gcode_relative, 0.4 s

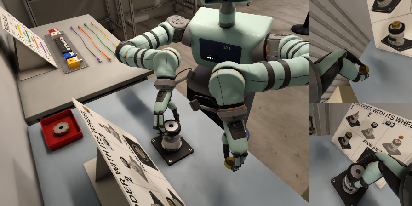R 629 34 103, 5 41 -91, 100 -9 1, 53, tips 12 7 105, 18 72 106, 4 73 105. L 682 237 132, 0 0 -100, -68 -74 0, 13, tips 13 -21 104, 12 -56 106, 6 -37 53. Base. Camera 1042 286 619, -61 -45 -65, -55 83 -6

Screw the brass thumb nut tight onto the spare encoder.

T1 G91 G1 X-0.4 Y-0.5 Z-18.3 A0.0 B0.0 C0.0 S38.2
T2 G91 G1 X0.0 Y0.0 Z0.0 A0.0 B0.0 C0.0 S0.0
